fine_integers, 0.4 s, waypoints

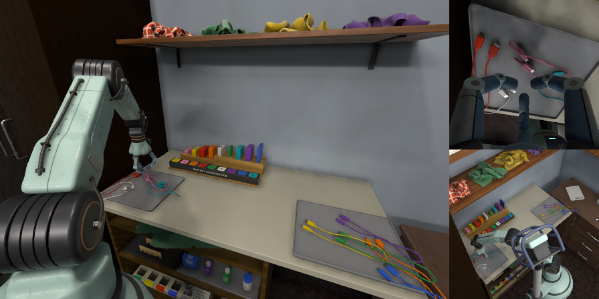R 502 325 75, -1 0 -100, -24 -97 0, 24, tips 0 -20 133, 17 10 133, -17 10 133. Base. Camera -144 -360 551, 85 35 -40, 38 -93 0
50182,32492,7514,31173,-3851,-110,2375,0,-2005,13271,1719,1031,13309,-1698,962,13251,0,0,0

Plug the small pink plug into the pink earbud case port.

51946,33345,6235,31205,3046,-91,2396,0,-1944,13287,1777,1080,13296,-1706,978,13248,2,-15,0
